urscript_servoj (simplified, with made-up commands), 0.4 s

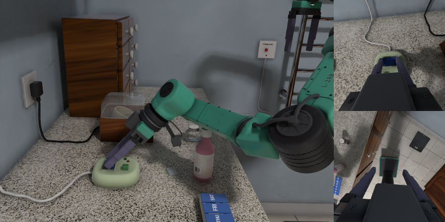R joints 124 17 -103 81 -58 93 -119, 391 19 1179, 0 0 -100, 0 -100 0, 80. L joints -31 45 27 103 11 -68 69, 334 638 920, 25 63 -74, 93 -36 0, 37. Torso joints 822. Camera -311 767 1285, 87 -37 -34, -38 -92 3
right: servoj([2.1610, 0.3006, -1.7980, 1.4051, -1.0133, 1.6312, -2.0836])
right: rq_move(0)
left: servoj([-0.5437, 0.7833, 0.4642, 1.7919, 0.1993, -1.1800, 1.2023])
left: rq_move(137)
set_torso([0.822])

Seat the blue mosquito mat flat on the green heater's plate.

left: servoj([-0.5364, 0.7836, 0.4530, 1.7799, 0.1956, -1.1729, 1.2055])
left: rq_move(89)
